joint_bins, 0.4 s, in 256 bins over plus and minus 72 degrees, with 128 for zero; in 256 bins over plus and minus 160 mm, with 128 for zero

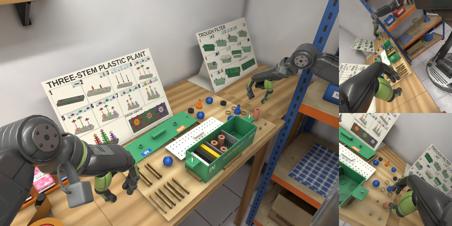R joints -4 67 14 108 64 -69 11, 437 -456 128, -1 1 -100, 100 1 -1, 33, tips 15 23 124, 24 70 125, 6 71 125, -10 41 66, -21 39 59. L joints 86 64 -82 113 116 -68 -44, 388 183 202, -1 0 -100, -1 100 0, 20, tips 15 -30 124, 24 -64 126, 6 -65 126, -10 -40 66, -21 -39 60. Torso joints 459. Base. Camera 110 300 614, 59 -54 -60, -67 -74 0

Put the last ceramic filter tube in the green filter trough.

125 123 126 125 115 131 138 87 128 128 128 128 128 128 128 128 128 128 128 128 128 128 128 128 128 128 128 128 128 128 52 128 128 128 128 128 128 128 128 128 128 128 128 128 128 128 128 128 128 128
